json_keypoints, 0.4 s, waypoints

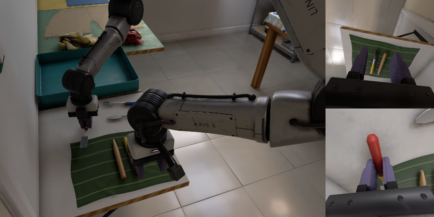R 211 -106 45, 0 0 -100, -89 45 0, 15. L 168 262 174, 0 0 -100, 98 -20 0, 44. Base. Camera 371 590 677, -44 -63 -64, -84 55 4
{"right": {"points": [210.6, -106.6, 165.0, 226.1, -114.0, 45.0, 195.2, -98.5, 45.0]}, "left": {"points": [167.9, 261.4, 293.7, 199.0, 255.0, 173.7, 136.4, 268.0, 173.8]}, "base": [0.0, 0.0, 0.000]}

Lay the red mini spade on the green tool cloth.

{"right": {"points": [166.7, 0.2, 172.4, 176.9, -3.0, 52.5, 157.2, 3.5, 52.4]}}
